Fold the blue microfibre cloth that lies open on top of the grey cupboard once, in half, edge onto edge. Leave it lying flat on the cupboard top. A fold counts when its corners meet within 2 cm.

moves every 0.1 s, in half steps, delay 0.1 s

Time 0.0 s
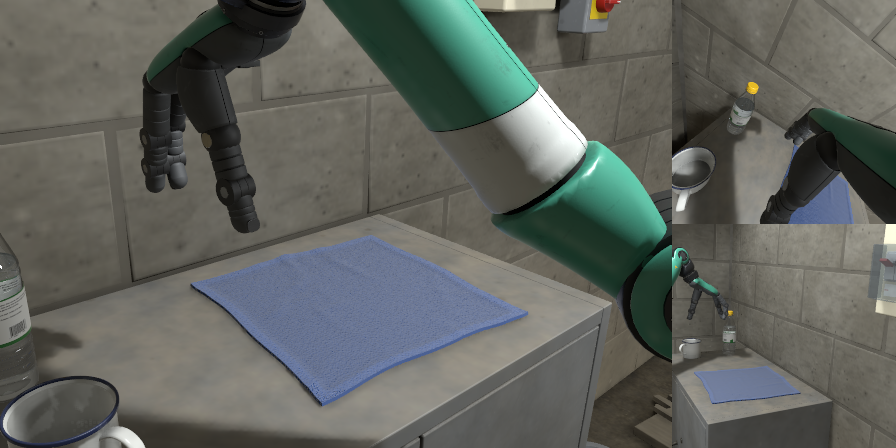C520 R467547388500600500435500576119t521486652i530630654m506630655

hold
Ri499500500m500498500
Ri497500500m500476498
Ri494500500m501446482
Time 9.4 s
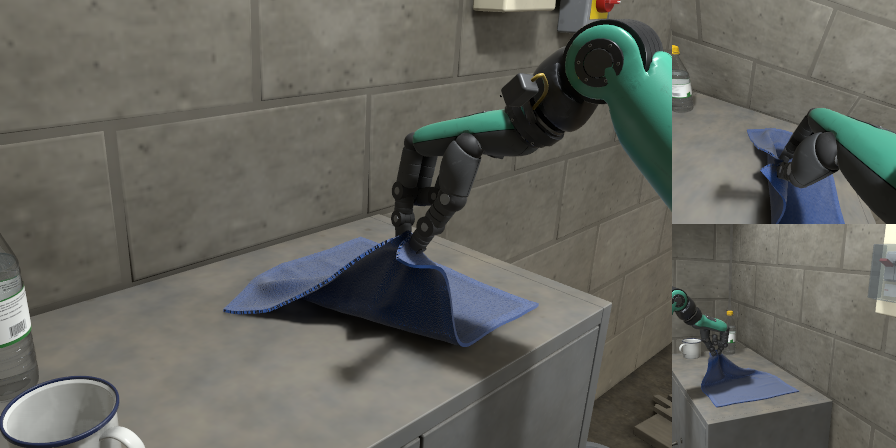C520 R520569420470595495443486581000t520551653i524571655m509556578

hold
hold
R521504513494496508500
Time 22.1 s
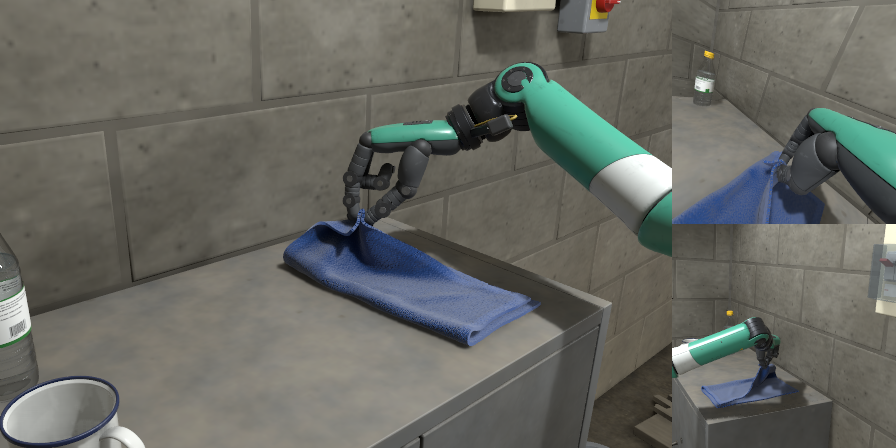C520 R508579465459590487412465532000t521548651i525570653m509556579

R508510530478508509500
R508512530476508509500
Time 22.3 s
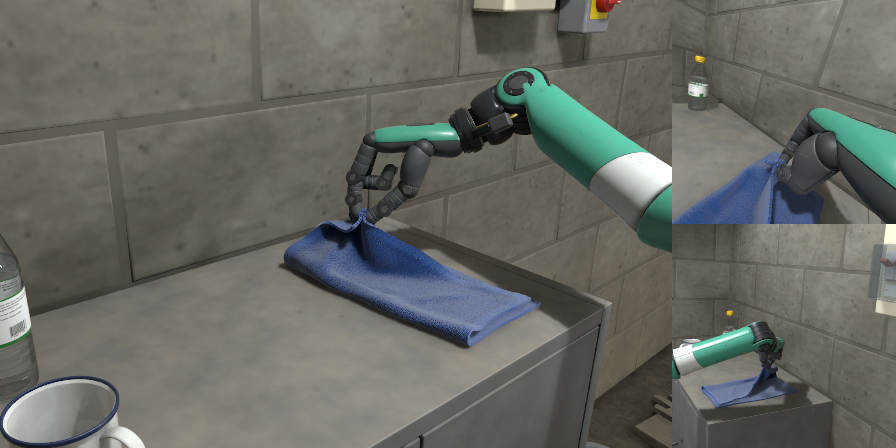C520 R509580469456588481414465538000t521548651i525570653m509556579

R510516530476508509500
R510516528479510511500
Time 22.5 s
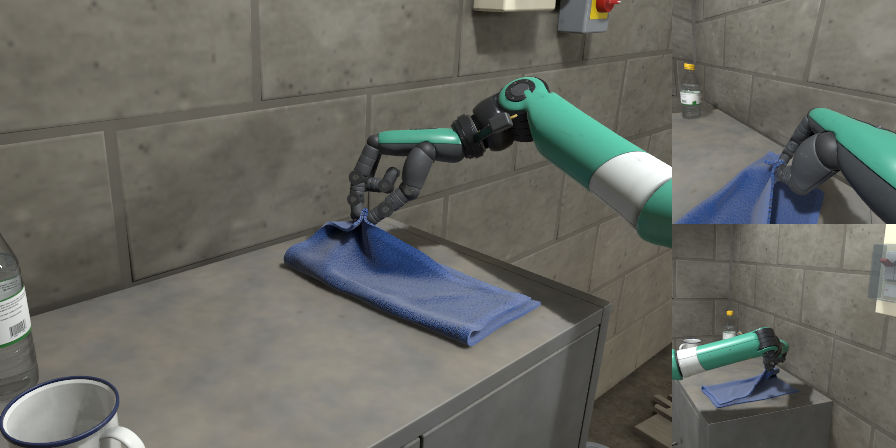C520 R510582472452584475417466543000t521548651i525570653m509556579

R509520526478510509500
R507520526478508509500
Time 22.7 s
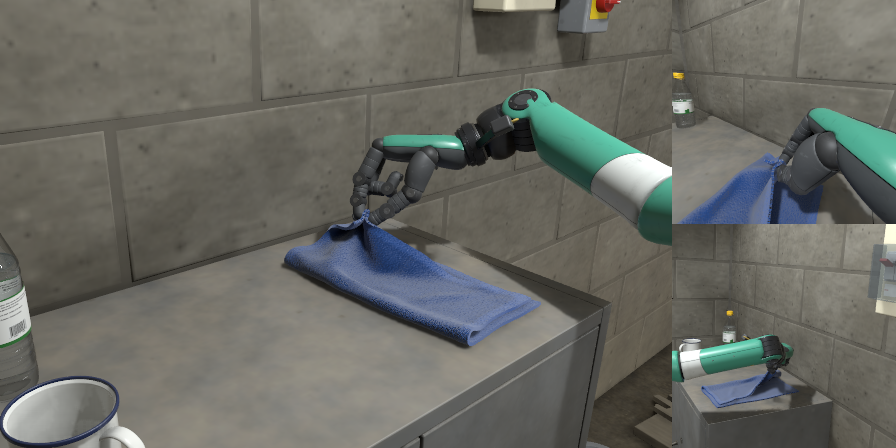C520 R511583474448580469420466549000t521548651i525570653m509556579

R507520524478508509500t503517494
R509522524478510509500
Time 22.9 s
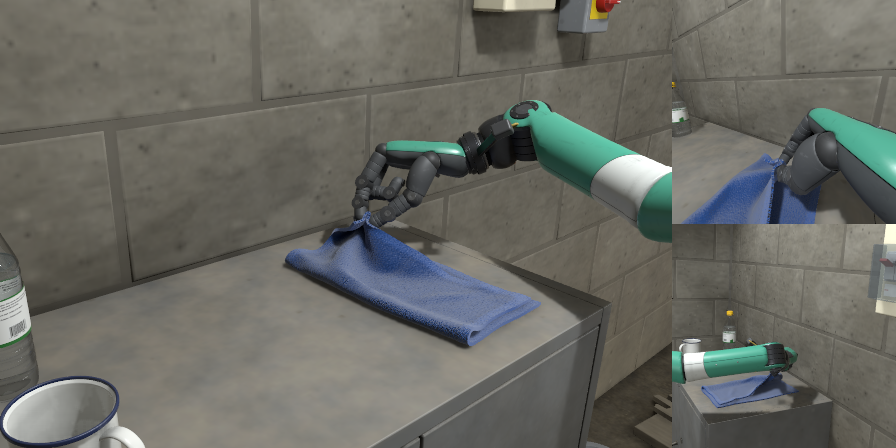C520 R511585477444575464422468554000t520549651i525570653m509556579

R507522524478510509500
R507524522478510509500
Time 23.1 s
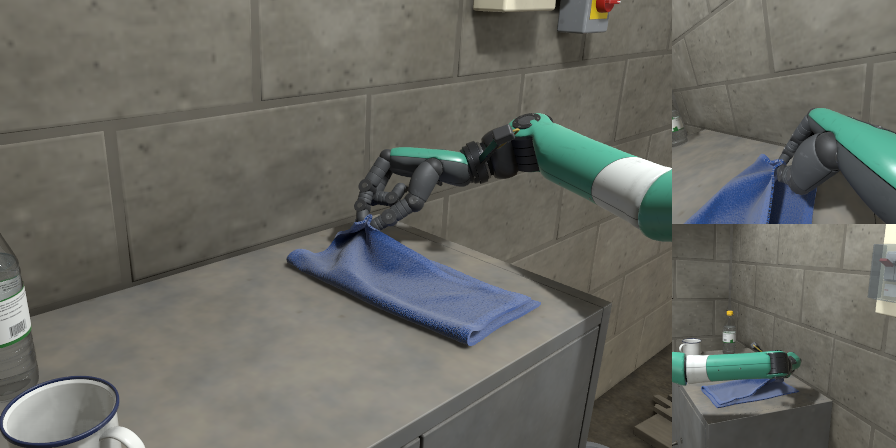C520 R512588479440569460426470560000t520549651i525570653m509556579

R509524522480508509500t503517494
R507522520480508507500
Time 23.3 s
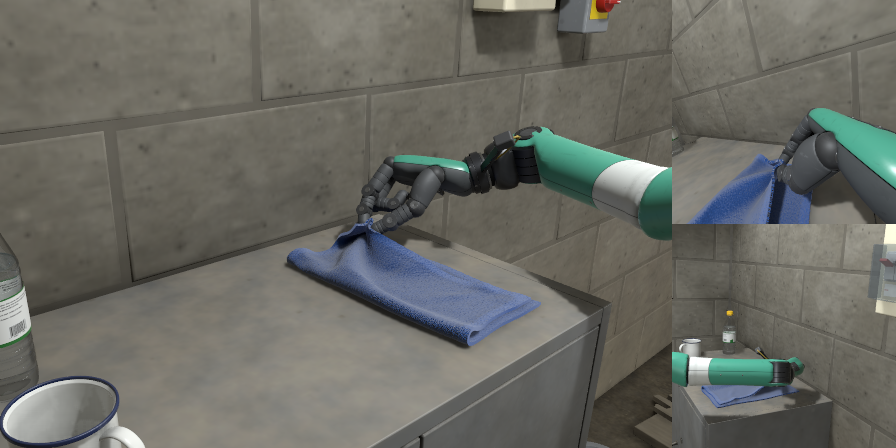C520 R513590482436563456429473565000t520549651i525570653m509556579

R505518514484506507500
R505514510488506505500
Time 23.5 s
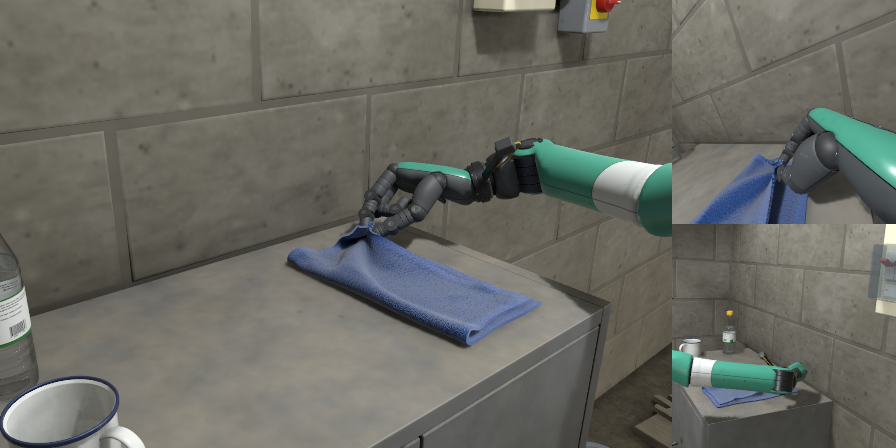C520 R513592483433558454431476568000t520549651i525570653m509556579

hold
hold
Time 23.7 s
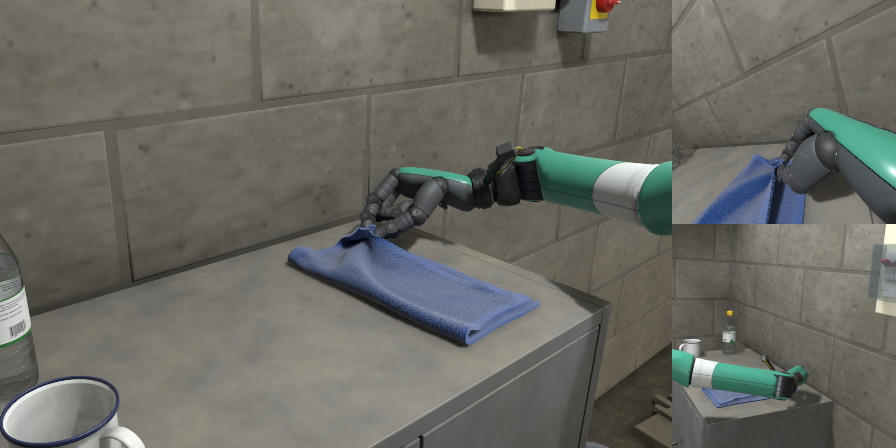C520 R514594484431555453433477571000t520549651i525570653m509556579

hold
hold
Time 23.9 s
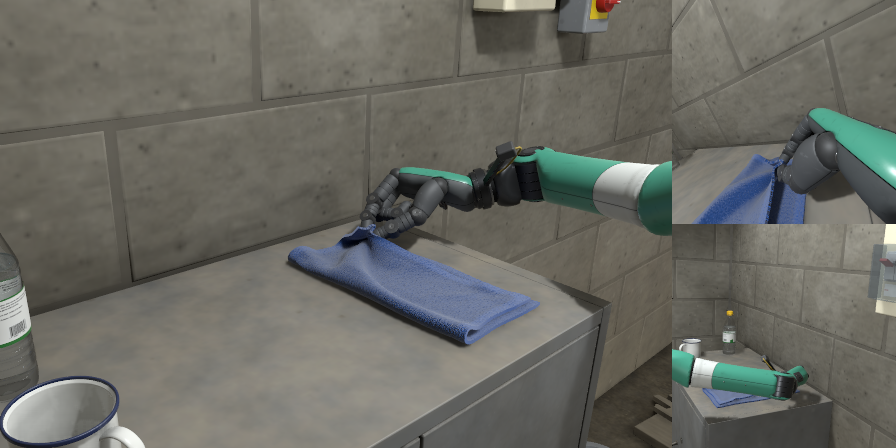C520 R514593484431555453433477571000t520549651i525570653m509556579

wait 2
R500500502t503514495i502485494m500499501
R502498502t502500499i500498498m500499506
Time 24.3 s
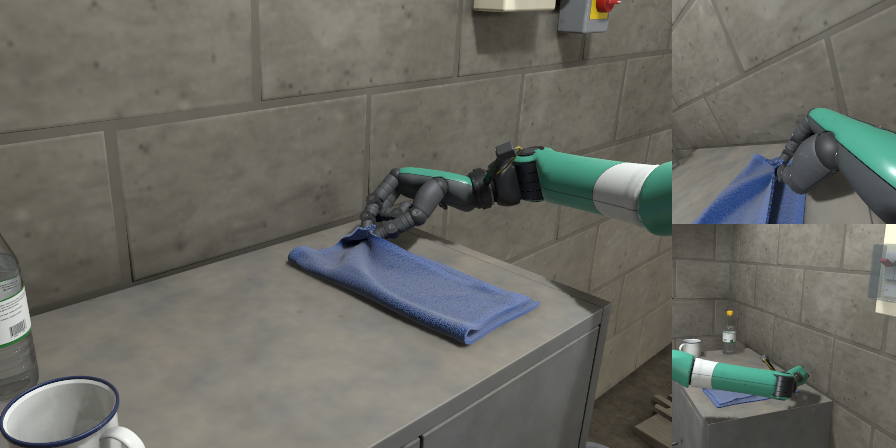C520 R514594484431555453433477571000t520549651i525570653m509556579

R504496504t501485502i498513501m500499510
R508494506t501479502i497518501m500499511
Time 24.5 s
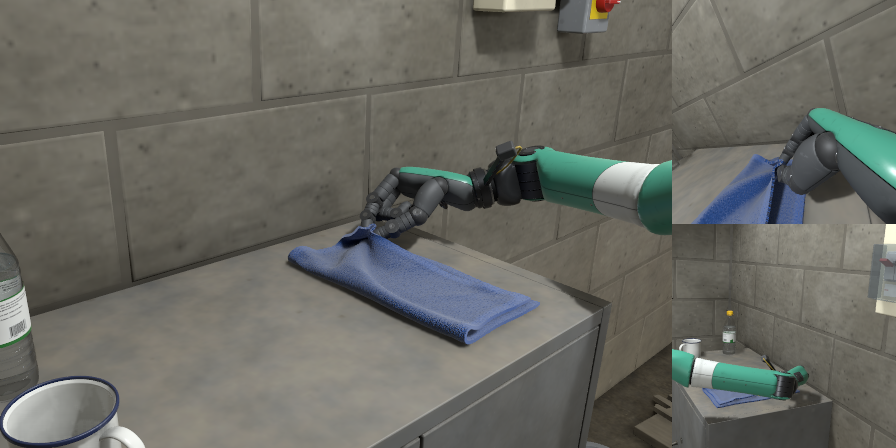C520 R514593485431555453433477571000t520548651i524571653m509555582

R515486509t501479502i498519502
R521476513502500498500t500489501i499509501m500499504
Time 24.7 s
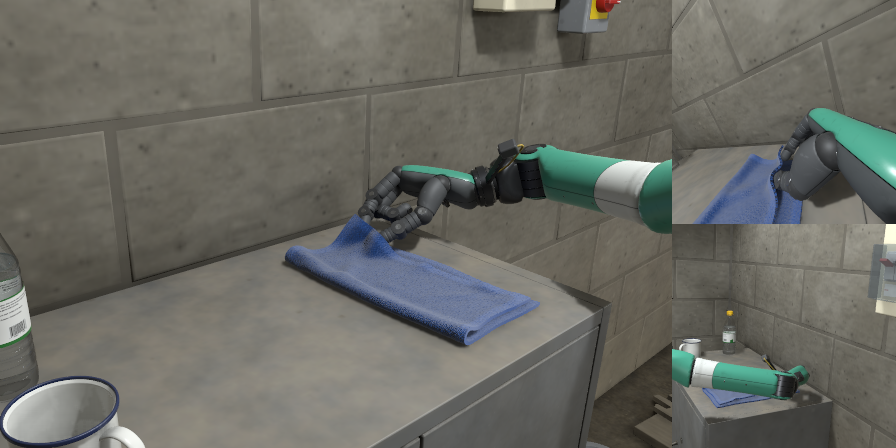C520 R515592485431555453433477571015t521534653i523584654m509554590

R523466513508504492500t500497500i500502500m499500503
R525458513513510485500
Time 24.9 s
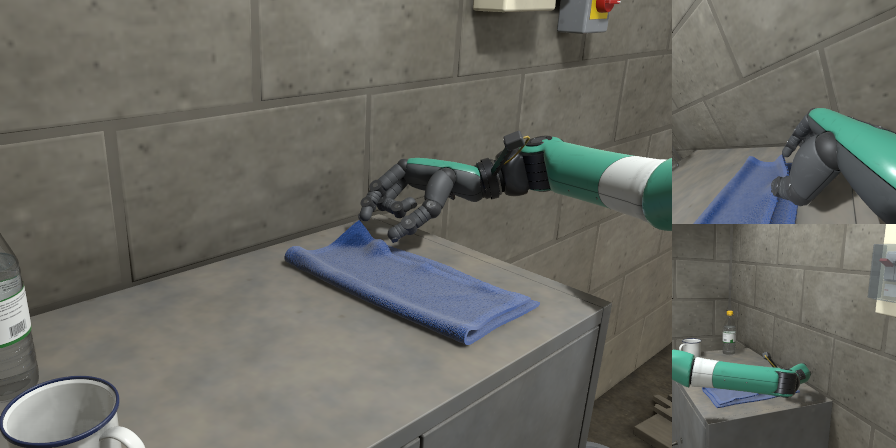C520 R518589487432557454433477571025t521527654i522590655m509554592

R531450508517512481500
R534444504519512479500
